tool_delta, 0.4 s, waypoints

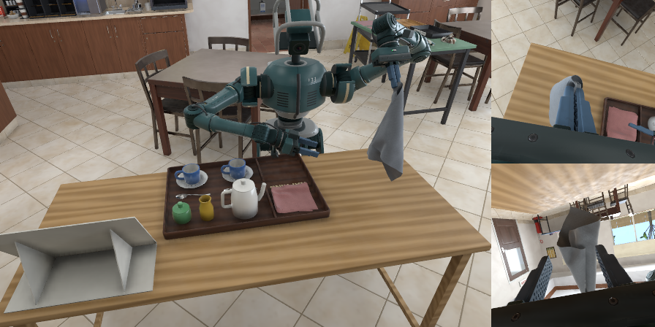R 234 655 1057, 95 29 -10, 10 0 99, 61. L 483 408 1051, 12 77 -63, -98 0 -18, 2. Base. Camera 863, -2 56 83, 100 4 0

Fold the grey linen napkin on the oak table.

R500500500500500500500 L499498499494500507503 B500500500
